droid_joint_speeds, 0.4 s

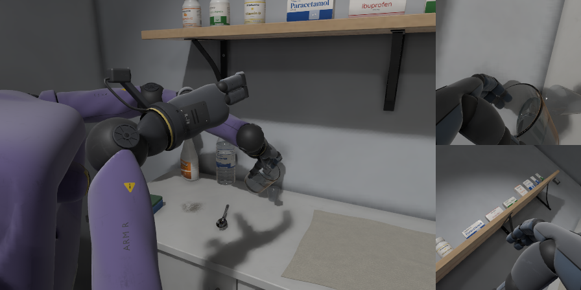R joints 55 28 -28 143 18 -62 119, 485 -79 1175, 35 94 6, 91 -35 20, 83, tips 17 -11 104, 26 92 107, 7 92 107. L joints 107 11 -118 57 54 -83 71, 719 244 888, -5 55 -84, -90 -38 -20, 72, tips 17 5 106, 26 -83 107, 7 -83 107. Torso joints 241. Camera 364 -581 1237, 24 93 -29, 97 -26 -2

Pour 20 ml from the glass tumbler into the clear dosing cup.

[0.00, 0.00, 0.00, 0.00, 0.00, 0.00, 0.00, 0.00, 0.000, 0.000, 0.000, 0.000, 0.000, 0.000, 0.000, 0.000, 0.000, 0.07, 0.26, 0.08, 0.38, -0.05, 0.04, 0.29, 0.31, 0.000, 0.000, 0.000, 0.000, 0.000, 0.000, 0.000, 0.000, 0.000, 0.000]
